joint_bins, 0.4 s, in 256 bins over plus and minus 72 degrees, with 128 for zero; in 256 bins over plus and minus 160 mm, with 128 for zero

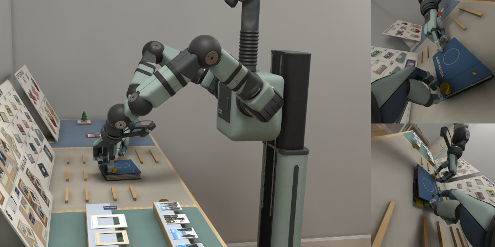R joints 118 20 42 108 1 7 -64, 497 30 16, 11 20 -97, 49 84 23, 0, tips 28 66 79, 24 91 103, 5 34 54, -8 31 49. L joints 131 23 5 90 -21 -31 -70, 550 196 37, 2 -1 -100, -40 92 -1, 16, tips 13 -21 106, 20 -50 105, 6 -50 105, -9 -34 55. Torso joints 607. Base. Camera 656 1667 469, -22 -96 -19, -97 22 3

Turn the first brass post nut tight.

128 128 128 128 128 128 128 0 128 128 128 128 129 128 128 128 128 128 128 128 134 128 128 130 129 125 132 109 127 135 127 128 118 127 128 118 128 128 128 128 128 128 128 128
